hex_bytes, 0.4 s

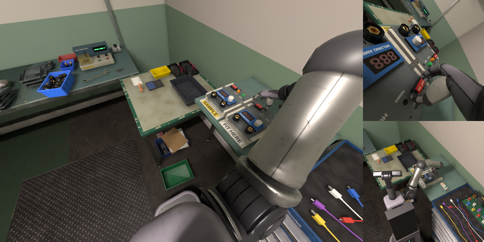R 386 446 416, 1 100 1, -49 0 87, 35, tips 13 13 104, 20 61 105, 5 61 105, -9 36 47. Base. Head -26 54. Camera 503, 0 81 59, 100 0 0

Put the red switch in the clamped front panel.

80A8007D38008008007F47F86C78328108AA81A80E8A9823800800800800800800800800
